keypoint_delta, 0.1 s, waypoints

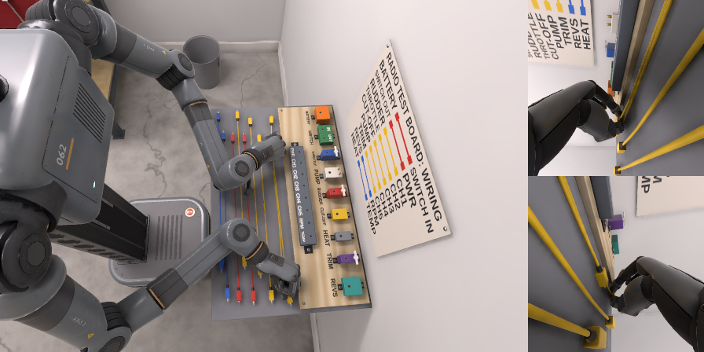R 106 834 11, 17 65 -74, 95 -30 -5, 0, tips 12 39 122, 24 57 124, 6 44 65, -13 41 57. L 70 834 468, 3 65 76, -94 27 -20, 0, tips 15 -34 123, 24 -56 124, 6 -44 64, -13 -41 57. Base. Camera 850, 5 92 38, 100 -5 0

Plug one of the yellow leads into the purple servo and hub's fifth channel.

R500489501500501502500501502t510521492i498477488m500500499r500501499 L501488498496502498504500500t504488497i499510496m500499499r500500500 B500500500
